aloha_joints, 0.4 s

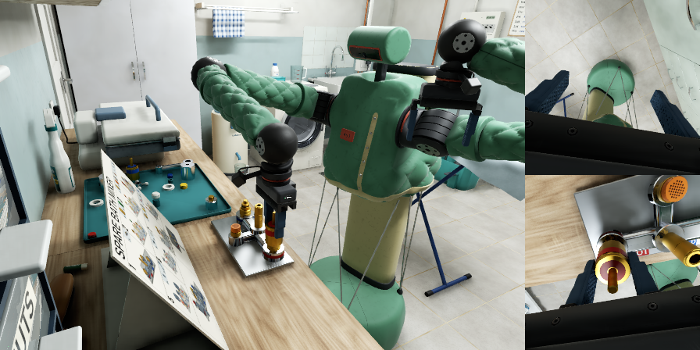R joints 108 11 -104 91 -72 80 -87, 748 162 953, 0 1 -100, -29 -96 -1, 41. L joints 131 78 -90 136 -54 110 -85, 416 361 1157, -1 0 -100, 50 -86 0, 110. Torso joints 528. Base. Camera 1226 622 1384, -63 -66 -41, -73 68 2
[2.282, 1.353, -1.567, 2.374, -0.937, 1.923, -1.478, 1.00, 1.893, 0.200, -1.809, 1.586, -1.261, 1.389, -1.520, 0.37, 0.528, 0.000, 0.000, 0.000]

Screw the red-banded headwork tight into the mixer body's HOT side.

[2.282, 1.353, -1.566, 2.374, -0.935, 1.923, -1.477, 1.00, 1.893, 0.196, -1.809, 1.582, -1.257, 1.396, -1.521, 0.28, 0.528, 0.000, 0.000, 0.000]
